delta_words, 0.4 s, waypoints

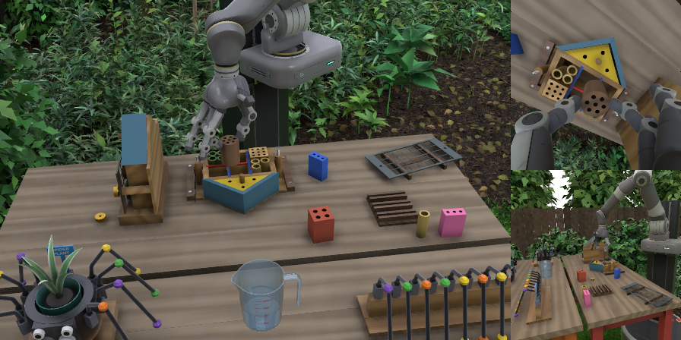R -94 697 1192, -3 100 -2, -83 -4 -56, 44, tips 0 -35 176, 30 95 176, 0 32 178, -30 99 175. Base. Camera 863, -2 56 83, 100 4 0

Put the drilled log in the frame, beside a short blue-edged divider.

R left 34 down 14 cw 13 close 14t500513497i500500500m500480495r500500500 B500500500
